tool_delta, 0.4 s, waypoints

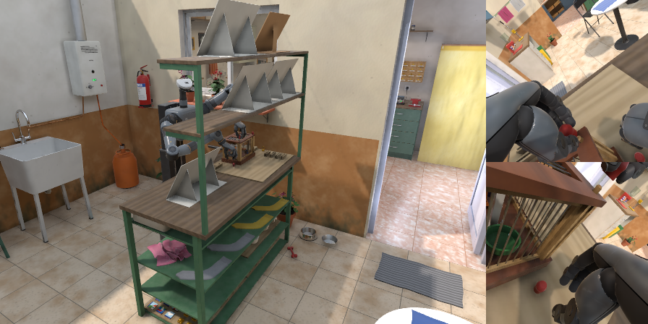R -97 862 2318, 0 100 0, 100 0 1, 28, tips 17 25 123, 26 70 125, 6 70 124, -13 40 67. L -24 712 2380, 0 100 0, -88 0 48, 11, tips 17 -35 123, 25 -62 124, 6 -62 124, -13 -42 57. Base. Camera 1857, 0 36 93, 100 0 0

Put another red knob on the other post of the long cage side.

R500500500499501499500t500500500i500500500m500500499r500500499 L501501503500500500489t501488496i499506498m500506498r500499499 B501500500
